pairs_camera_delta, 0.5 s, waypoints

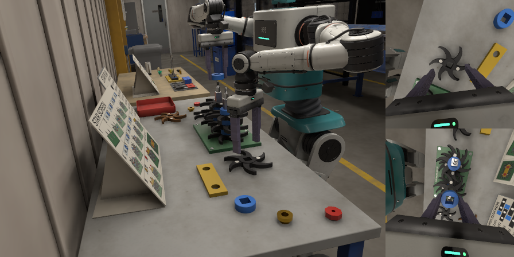R 99 -212 1219, 8 93 35, -98 14 -15, 52. L 173 48 972, 8 93 35, -69 31 -66, 97. Base. Camera 1272, -8 -93 -35

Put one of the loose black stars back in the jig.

R: position x=+3 y=+37 z=+14 rotation rx=-0.1 ry=+0.0 rz=+0.1 grip=-10 | L: position x=+4 y=+35 z=+12 rotation rx=-0.1 ry=-1.0 rz=-0.3 | base forward=+0 left=+0 turn_left=+0.0
